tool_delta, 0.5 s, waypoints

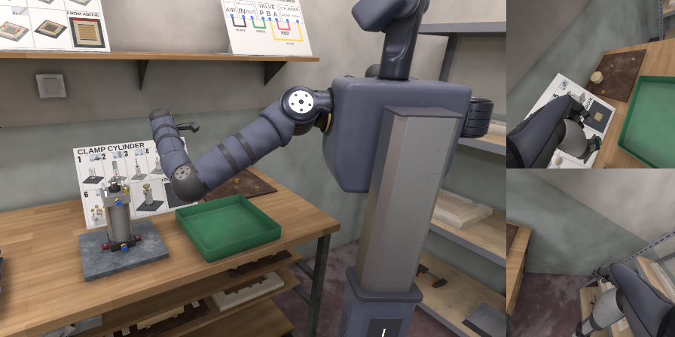R 432 279 1280, 0 100 0, 5 0 100, 96, tips 15 -12 123, 21 106 124, 4 106 125, -13 107 122, -28 104 102. L -255 422 1067, 0 100 -1, -7 -1 -100, 16, tips 15 -25 124, 15 -69 126, 6 -43 73, -10 -40 65, -22 -40 58. Camera 647, 1 37 93, 100 -4 0

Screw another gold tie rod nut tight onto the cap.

R500500500 L582327551501501471499t500500500i500500500m500500500r500500500l501501502
